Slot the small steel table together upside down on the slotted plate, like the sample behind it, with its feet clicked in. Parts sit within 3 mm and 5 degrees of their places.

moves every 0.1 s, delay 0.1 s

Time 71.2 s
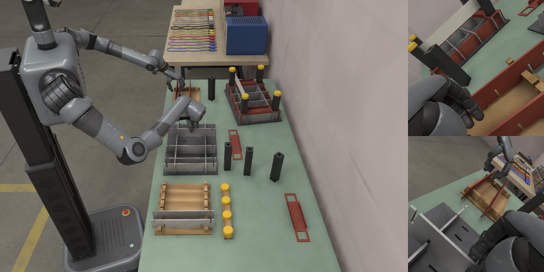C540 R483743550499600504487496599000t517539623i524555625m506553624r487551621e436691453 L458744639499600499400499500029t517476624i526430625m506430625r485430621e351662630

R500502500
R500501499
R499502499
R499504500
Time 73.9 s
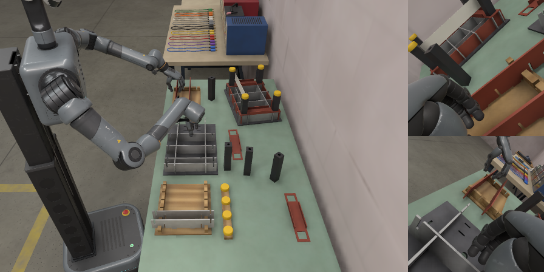C540 R483740540499600504488496599029t517524624i526570625m506570624r485570621e434692444 L458744639499600499400499500029t517476624i526430625m506430625r485430621e351662630

R498500443e481499460
R499500444499501501500e480496462
R498500444499501501500
R498499444499502500500
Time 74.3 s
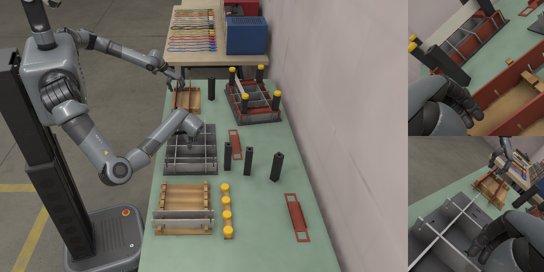C540 R482739516500600504491496599030t517524624i526570625m506570624r485570621e426691427 L458744639499600499400499500029t517476624i526430625m506430625r485430621e351662630

R498500443
R498499444499501501500
R498499444499502501500
R499499444
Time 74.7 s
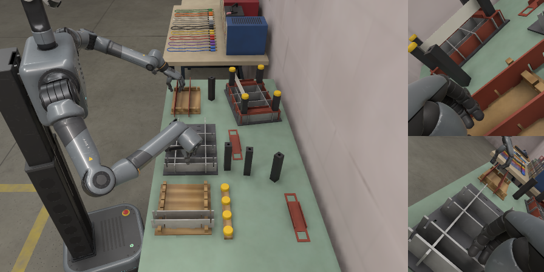C540 R482739495500600503493497600030t517524624i526570625m506570624r485570621e417686412 L458744639499600499400499500029t517476624i526430625m506430625r485430621e351662630

R499500444499501500500
R498500445499502500500
R498500444499502501500
R498499444499501501500
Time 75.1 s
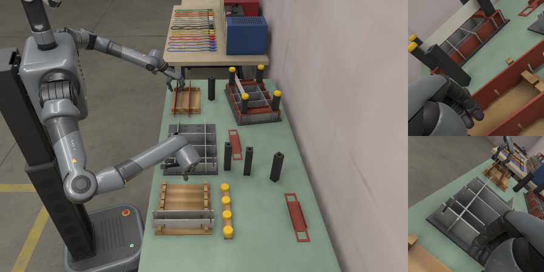C540 R481739468500600503496497600030t517524624i526570625m506570624r485570621e408679401 L458744639499600499400499500029t517476624i526430625m506430625r485430621e351662630

R498499445499501500500
R499500446499502500500
R499502452499502501500
R499505461
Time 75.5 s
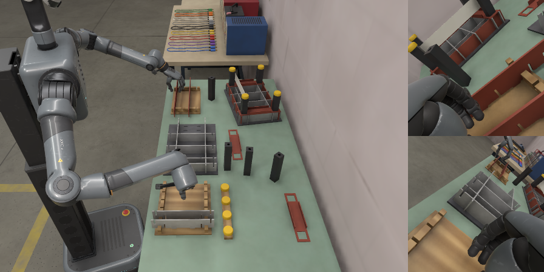C540 R480738444500600502499498600030t517524624i526570625m506570624r485570621e401673395 L458744639499600499400499500029t517476624i526430625m506430625r485430621e351662630

R499511475
R500514487
R500510496
hold
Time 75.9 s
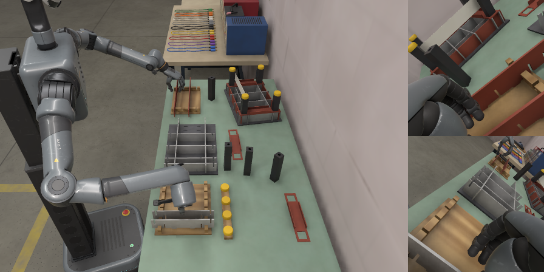C540 R480743432499600502500498600030t517524624i526570625m506570624r485570621e400673394 L458744639499600499400499500029t517476624i526430625m506430625r485430621e351662630

hold
hold
R499505499499501500500t500506500i499494500m500495500r500495500
R499511498
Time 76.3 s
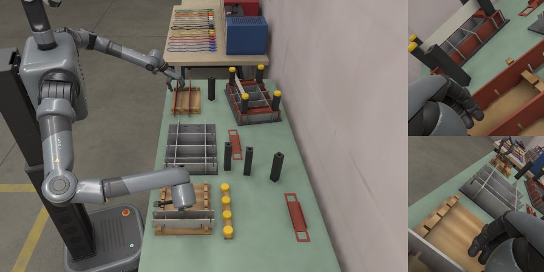C540 R480743432499600501500499600030t517524624i526570625m506570624r485570621e400673395 L458744639499600499400499500029t517476624i526430625m506430625r485430621e351662630

R499513499t500506500i499493500m500495500r500495500
R500510500t500505500i499493500m500495500r500495500
R500507500t500505500i499493500m500495500r500495500
R500505500t500505500i499493499m500495500r500495500
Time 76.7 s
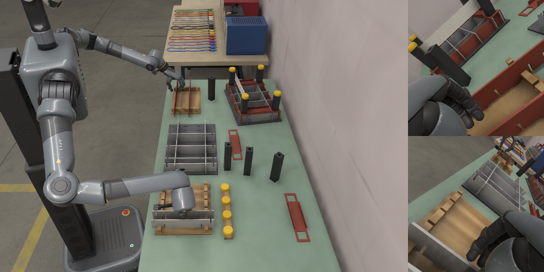C540 R480748431499600500500500600015t517531624i525561625m506564624r486564621e400675396 L458744639499600499400499500029t517476624i526430625m506430625r485430621e351662630

Rt500505500i499493499m500495500r500495500
Rt500505500i499494500m500495500r500495500
Rt500505500i500499500m500495500r500495500
Rt500500499i500500499m500495500r500495500
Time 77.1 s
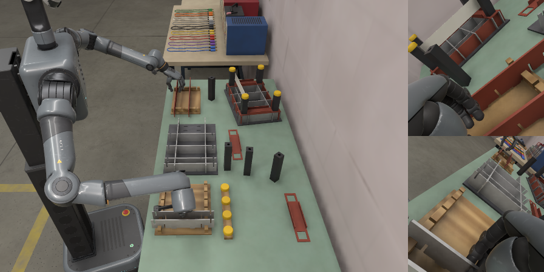C540 R480749431499600500500500600003t517536624i524554625m506557625r487557621e400675396 L458744639499600499400499500029t517476624i526430625m506430625r485430621e351662630

Rt501505498i499494498m500499499r501493500
Rt502515495i499488497m500498498r500496499
Rt503525490i499484494m500495497r500496498
Rt503528488i499483492m500494497r500495498
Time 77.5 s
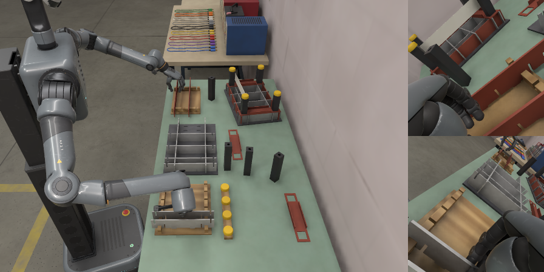C540 R480749431499600500500500600001t517536624i524553625m506554624r487553622e400675396 L458744639499600499400499500029t517476624i526430625m506430625r485430621e351662630

hold
Ri499483493r500495498
R500499499r500494497
R500492499t504526489
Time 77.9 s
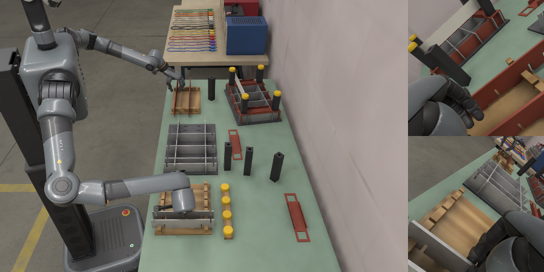C540 R480749431499600501500499600000t516538623i524552625m506553624r487553622e400675396 L458744639499600499400499500029t517476624i526430625m506430625r485430621e351662630

R500483500
R500472500
R500466502
R500465515
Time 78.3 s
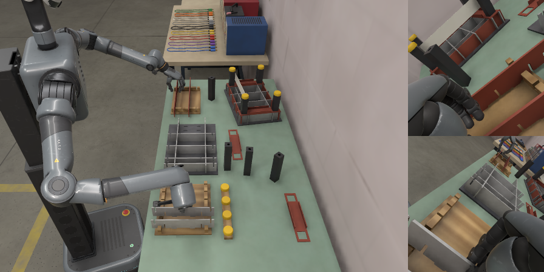C540 R480741431499600500501500600000t516538624i524553626m506553623r487552621e399673394 L458744639499600499400499500029t517476624i526430625m506430625r485430621e351662630

R500470530500499500500m500496498r500497498
R501481545
R502492554501499500500
R502497556501499500500
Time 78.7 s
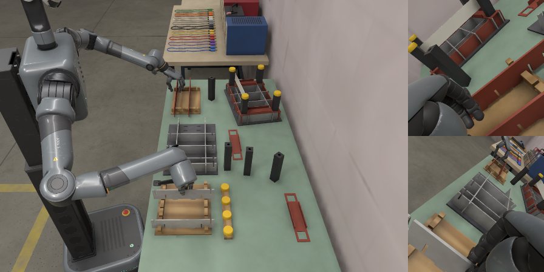C540 R480731445499600500500500600000t517538624i524553626m506553623r487552621e400670393 L458744639499600499400499500029t517476624i526430625m506430625r485430621e352662630

R502497556
R501497557501499500500
R501497557
R501497556500499499500
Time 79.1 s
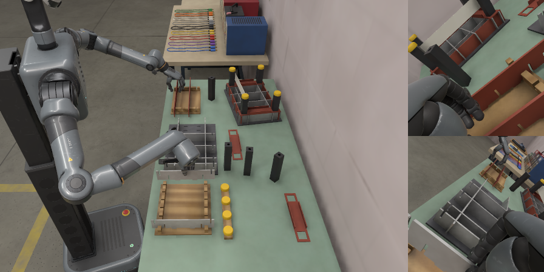C540 R481730470499600501498499600000t517538623i524553626m506553623r487552621e408675399 L458744639499600499400499500029t517476624i526430625m506430625r485430621e351662630

R501498556501499499500
R502498557501499499500
R502498556501499500500
R501498556501499500500
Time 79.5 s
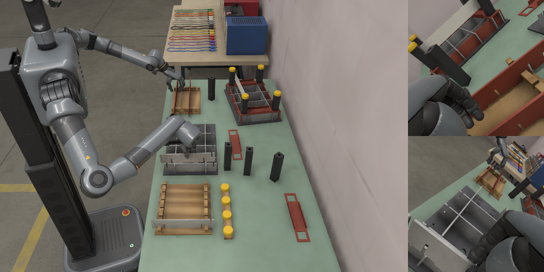C540 R482730494499600501496499600000t517538623i524553626m506553623r487552621e419681408 L458744639499600499400499500029t517476624i526430625m506430625r485430621e351662630

R501499556
R501498556501499499500
R502498556
R502499556501499500500
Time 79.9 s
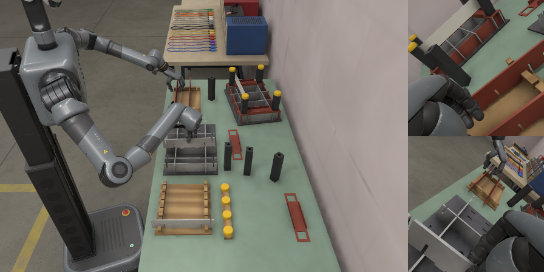C540 R482730519499600502494498600000t517538623i524553626m506553623r487552621e429686423 L458744639499600499400499500029t517476624i526430625m506430625r485430621e351662630

R502499557501499500500i498482492m500497499r500497499
R502498557501499499500
R501498556501499499500
R501499556
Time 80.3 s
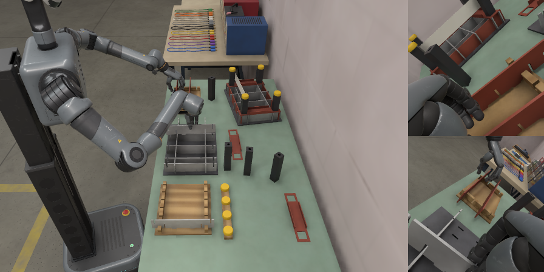C540 R483729543499600502492498600000t517538623i524553626m506554624r487553621e438688442 L458744639499600499400499500029t517476624i526430625m506430625r485430621e351662630

R501499555501499500500
R501501549
R501504540
R501510525
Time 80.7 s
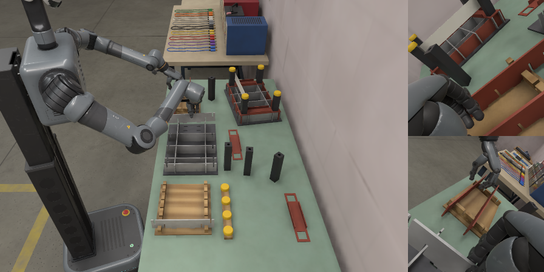C540 R483730566499600502491498600000t517538623i524553626m506554624r487553621e443685462 L458744639499600499400499500029t517476624i526430625m506430625r485430621e351662630

R500512511
R500509502
hold
hold
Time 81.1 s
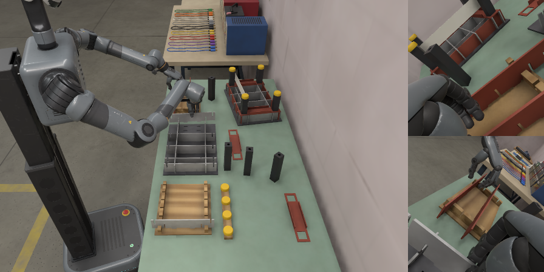C540 R483734571499600502491498600000t517538623i524553626m506554624r487553621e443684469 L458744639499600499400499500029t517476624i526430625m506430625r485430621e351662630

hold
R499502500502502501500
R498505500504504502500
R498505499503503502500r500495498
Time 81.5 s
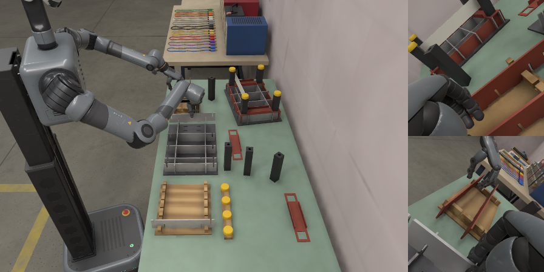C540 R483735571499600503492497600000t517538623i524553626m506554624r487553621e442685469 L458744639499600499400499500029t517476624i526430625m506430625r485430621e351662630

R499503499
R500504499
R500507500
R500509500
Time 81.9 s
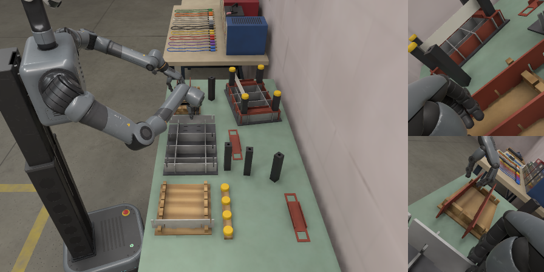C540 R483738571497600506495494600000t517538623i524553626m506554624r487552621e441686468 L458744639499600499400499500029t517476624i526430625m506430625r485430621e351662630

R499511500
R500511499
R500510499
R500506500
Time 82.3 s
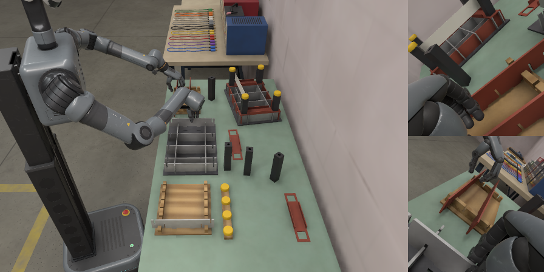C540 R483743571497600506495494600000t517538623i524553626m506554624r487552621e440687469 L458744639499600499400499500029t517476624i526430625m506430625r485430621e351662630

R499503501
R500501500
R500501499
R500503499
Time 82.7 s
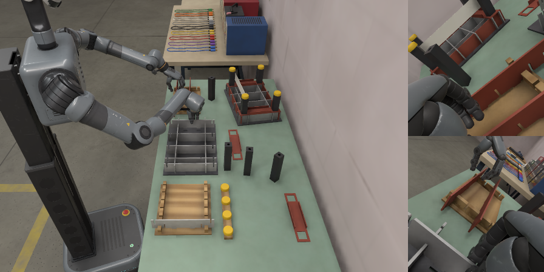C540 R483745571497600506494494600000t517538623i524553626m506554624r487552621e439687470 L458744639499600499400499500029t517476624i526430625m506430625r485430621e351662630

R500505499
R500507500
R500508500
R500506500
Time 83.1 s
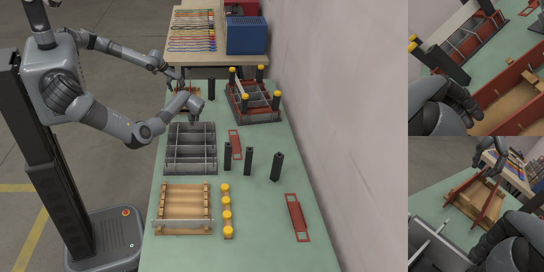C540 R483748571497600506494494600000t517538623i524553626m506554624r487552621e439688471 L458744639499600499400499500029t517476624i526430625m506430625r485430621e351662630

R500504500
R500503499
R500502499
hold
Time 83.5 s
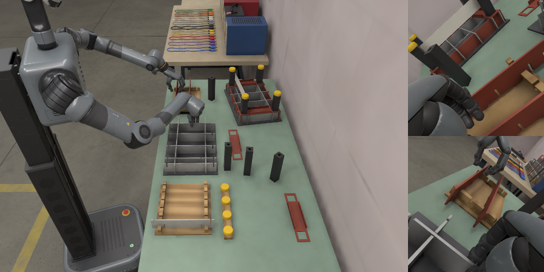C540 R483750571497600506495494600000t517538623i524553626m506554624r487552621e438688472 L458744639499600499400499500029t517476624i526430625m506430625r485430621e351662630

R500501500
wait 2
Rt503519493i499486494m500498499r500496498
Rt501507498i500495498m500499500r500499499
R501500500t500499500i500501500m500501500r500501500
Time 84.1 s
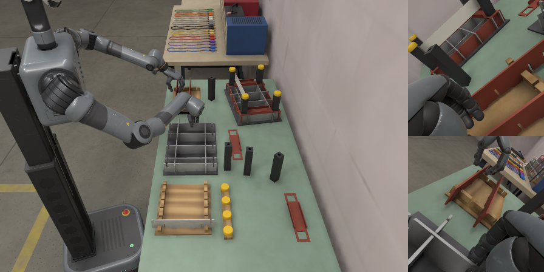C540 R483750571497600506495494600000t517538624i524553626m506554624r487552621e438688472 L458744639499600499400499500029t517476624i526430625m506430625r485430621e351662630

Rt500499500i500501500r500501500
Rt500498500i500501500m500502500r500502500
Rt500498500i500502500m500503500r500503500
R500496500t500495499i501507499m500506500r499507500
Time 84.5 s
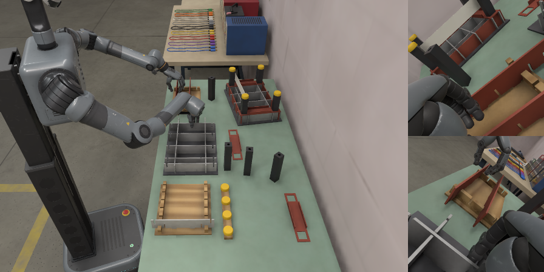C540 R483750571497600506495494600003t517535624i524555626m506555624r487554621e438688472 L458744639499600499400499500029t517476624i526430625m506430625r485430621e351662630

R500491500t500490500i501515500m500511500r499512500
R500482498t500489500i501514499m500512500r499509500
R500475494r499509500
R499477477i500502499
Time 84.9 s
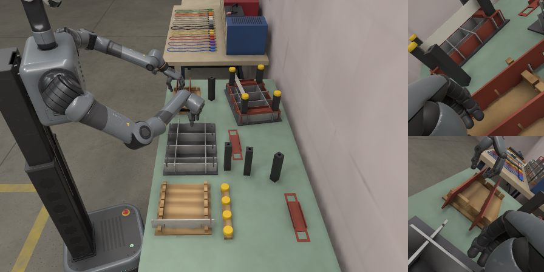C540 R483744571498600506495494600026t517525624i526569625m506568624r486566621e439688470 L458744639499600499400499500029t517476624i526430625m506430625r485430621e351662630

R498485460500500500500t500499500
R499493449
R499497445499500500500
R499500444
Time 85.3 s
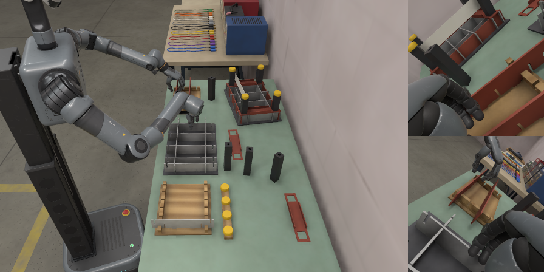C540 R483739554498600506495494600030t517523624i526570624m506570624r485570621e438690455 L458744639499600499400499500029t517476624i526430625m506430625r485430621e351662630

R498501445499501500500
R499500445499501500500
R499500445
R499500444
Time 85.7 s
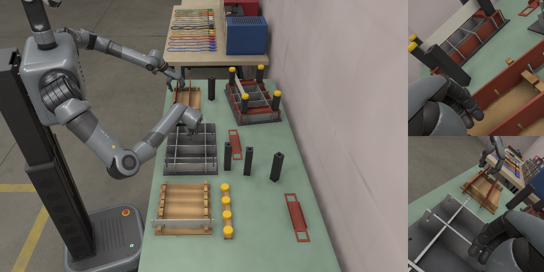C540 R483739530499600505496494600030t517523624i526570624m506570624r485570621e432691435 L458744639499600499400499500029t517476624i526430625m506430625r485430621e352662630

R499501444499500500500
R499500445498500500500
R498500446
R499500446499501501500e480488470
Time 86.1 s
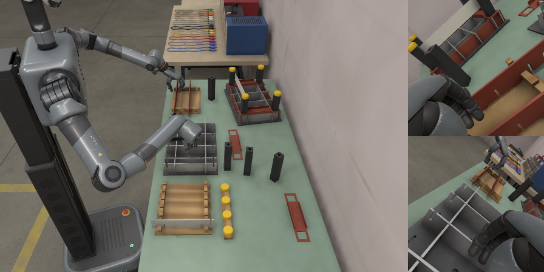C540 R482739506499600504497496600030t517523624i526570624m506570624r485570621e425687419 L458744639499600499400499500029t517476624i526430625m506430625r485430621e351662630

R499500446e480487472
R499499446499500500500e481485474
R499500445
R498500446
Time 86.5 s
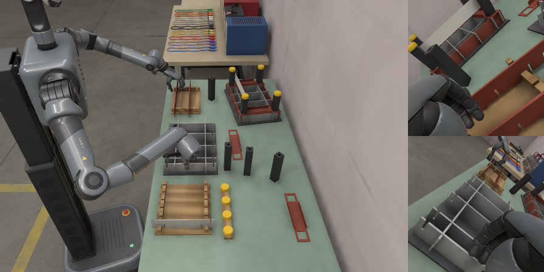C540 R482739483499600504498496600030t517523624i526570624m506570624r485570621e416681406 L458744639499600499400499500029t517476624i526430625m506430625r485430621e351662630

R498500446499501501500
R499499446498501500500
R499500446
R499500446
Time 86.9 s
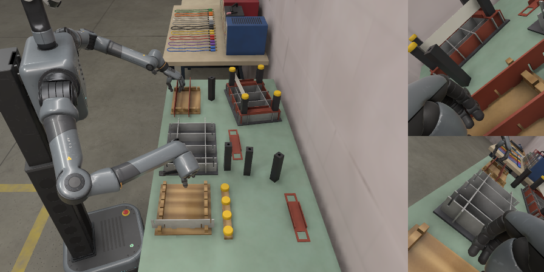C540 R481739459500600503499497600030t517523624i526570624m506570624r485570621e408674397 L458744639499600499400499500029t517476624i526430625m506430625r485430621e351662630

R499500446
R499500446499501501500
R499500448
R499502454499500500500
